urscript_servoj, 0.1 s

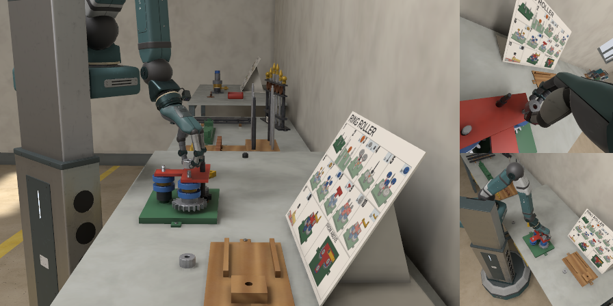R joints 97 38 137 -32 0, 24 -419 139, 0 0 -100, -12 -99 0, 24, tips 15 26 124, 24 64 125, 6 66 125. Torso joints 769. Base. Camera -776 -1269 437, 72 65 -23, 67 -74 1
servoj([1.6928, 0.6614, 2.3899, -0.5533, 0.0030])
rq_move(191)
set_thumb([0.015, 0.026, 0.124])
set_index([0.024, 0.064, 0.125])
set_middle([0.006, 0.066, 0.125])
set_torso([0.769])
set_base([0.000, 0.000, 0.0000])

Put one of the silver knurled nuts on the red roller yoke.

servoj([1.6933, 0.6718, 2.3905, -0.5642, 0.0025])
rq_move(230)
set_thumb([0.017, 0.042, 0.120])
set_index([0.023, 0.056, 0.123])
set_middle([0.006, 0.060, 0.123])
set_base([0.000, 0.000, -0.0001])
